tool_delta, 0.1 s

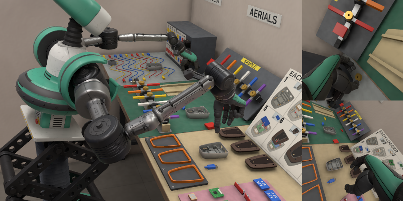R 238 498 907, 0 100 0, 60 0 80, 50, tips 15 14 125, 24 79 125, 7 80 125, -10 41 66, -21 40 59. L 228 625 1726, 0 97 26, -100 0 0, 33, tips 15 -23 124, 24 -71 126, 6 -71 125, -10 -40 66, -21 -39 60. Base. Camera 670, 1 42 91, 100 -4 0

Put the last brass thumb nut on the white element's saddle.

R500500499500500501501t500501500i500500500m500500500r500500500l500500499 L500500500500500500501t500500500i500501499m500500500r500500500l500500500 B500500500
